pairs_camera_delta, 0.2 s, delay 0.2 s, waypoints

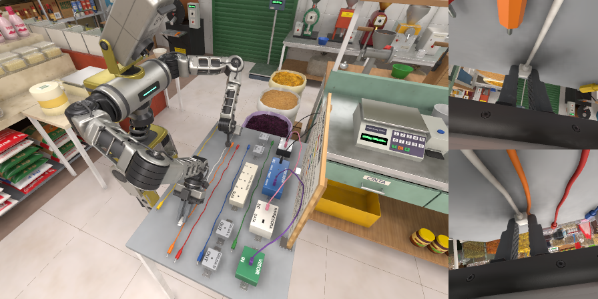R -158 257 784, -28 96 -3, 91 26 -32, 15. L 60 -102 1171, 27 5 96, -92 -28 27, 15. Base. Camera 747, 1 -73 -69

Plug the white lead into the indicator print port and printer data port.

R: position x=+12 y=-12 z=-18 rotation rx=+0.3 ry=+0.4 rz=+0.7 grip=-15 | L: position x=+13 y=-11 z=-19 rotation rx=-0.1 ry=-0.5 rz=-0.6 grip=-15 | base forward=+0 left=+0 turn_left=+0.0
